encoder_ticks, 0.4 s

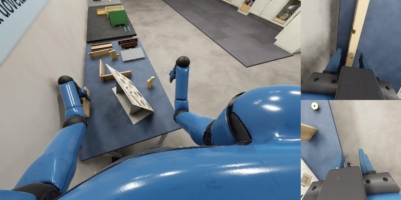R joints 18 26 106 0 -114 -15, 574 -372 153, 29 -9 -95, -6 -100 7, 42. L joints 12 45 54 0 -99 -13, 667 345 54, 0 0 -100, -1 -100 0, 50. Torso joints 649. Base. Camera 97 -21 741, 51 -17 -84, -31 -95 0
2250,2340,3256,2053,746,1879,42,2189,2560,2666,2046,917,1904,50,649,0,0,2048

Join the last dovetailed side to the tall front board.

2250,2340,3256,2053,746,1879,42,2189,2557,2619,2046,968,1904,50,649,0,0,2048
